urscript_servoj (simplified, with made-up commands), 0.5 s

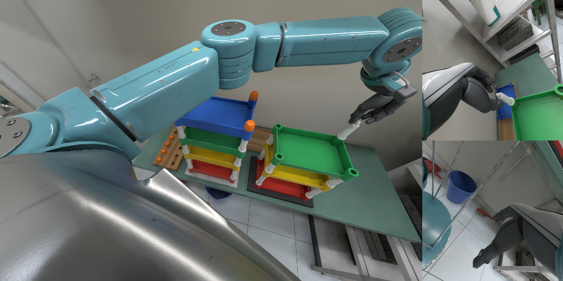R joints -16 29 -54 65 -90 -23 120, 129 -224 600, 4 -4 -100, 92 38 2, 96, tips 15 -12 123, 21 106 124, 4 106 125. L joints 99 -3 -87 54 84 -57 15, 580 -112 1180, 3 -3 -100, -71 71 -4, 27, tips 14 -24 124, 22 -67 125, 4 -67 124. Torso joints 412. Base. Head 38 53. Camera 95 45 1460, 47 37 -80, 62 -79 0
right: servoj([-0.2763, 0.5138, -0.9353, 1.1421, -1.5778, -0.4039, 2.0869])
right: rq_move(0)
right: set_thumb([0.015, -0.012, 0.123])
right: set_index([0.021, 0.106, 0.124])
right: set_middle([0.004, 0.106, 0.125])
left: servoj([1.7307, -0.0503, -1.5262, 0.9483, 1.4673, -0.9938, 0.2593])
left: rq_move(182)
left: set_thumb([0.014, -0.024, 0.124])
left: set_index([0.022, -0.067, 0.125])
left: set_middle([0.004, -0.067, 0.124])
set_torso([0.412])
set_base([0.000, 0.000, 0.0000])
set_head([0.6661, 0.9277])

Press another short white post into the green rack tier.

right: servoj([-0.2772, 0.5143, -0.9341, 1.1443, -1.5756, -0.4035, 2.0838])
left: servoj([1.7383, 0.2442, -1.5087, 1.1386, 1.5635, -1.0080, 0.1390])
left: rq_move(166)
left: set_thumb([0.015, -0.021, 0.124])
left: set_index([0.022, -0.071, 0.125])
left: set_middle([0.004, -0.071, 0.125])
